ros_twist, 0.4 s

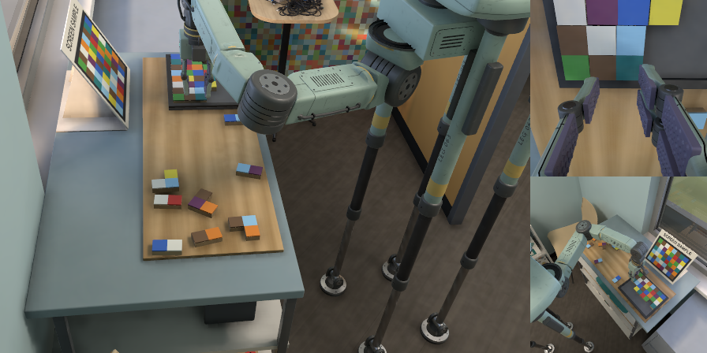R 601 -247 69, 0 1 -100, -98 20 0, 38. Base. Camera 943 936 879, -32 -68 -66, -93 35 9

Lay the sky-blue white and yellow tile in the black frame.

twist: {linear: {x: 0.117, y: 0.229, z: 0.001}, angular: {x: -0.01, y: 0.00, z: 0.03}}
gripper: {position: 0.039}
cmd_vel: {linear: {x: 0.000, y: 0.000}, angular: {z: 0.000}}
